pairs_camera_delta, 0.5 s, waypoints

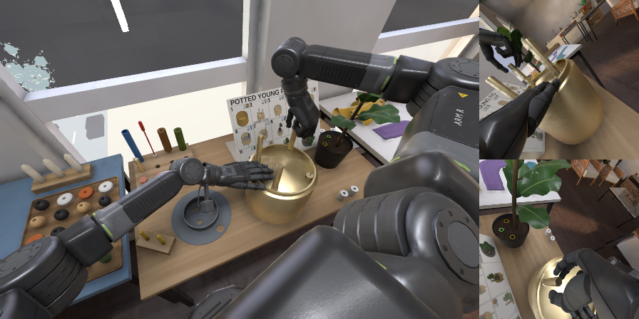R 174 -98 627, -17 45 88, 80 58 -14, 27, tips 15 26 124, 24 68 125, 7 68 126, -10 40 66, -22 39 60. L 16 100 652, 26 53 81, -90 43 0, 29, tips 56 -104 75, 27 -142 98, 4 -153 102, -17 -144 99, -39 -123 86. Base. Head -38 48. Camera 686, 1 -65 -76

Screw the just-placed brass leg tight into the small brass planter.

R: position x=+1 y=-1 z=+3 rotation rx=+1.0 ry=+1.4 rz=+15.5 grip=+1 thumb thumb_x=+0 thumb_y=+0 thumb_z=+0 index index_x=+0 index_y=+0 index_z=+0 middle middle_x=+0 middle_y=+1 middle_z=+0 ring ring_x=+0 ring_y=+0 ring_z=+0 little little_x=+0 little_y=+0 little_z=-1 | L: position x=-3 y=+9 z=+7 rotation rx=-2.4 ry=-2.2 rz=+1.5 grip=-15 thumb thumb_x=-7 thumb_y=-3 thumb_z=-1 index index_x=+1 index_y=+3 index_z=+3 middle middle_x=+3 middle_y=+12 middle_z=+11 ring ring_x=+1 ring_y=+0 ring_z=+0 little little_x=-1 little_y=+2 little_z=+0 | base forward=+0 left=+0 turn_left=+0.0
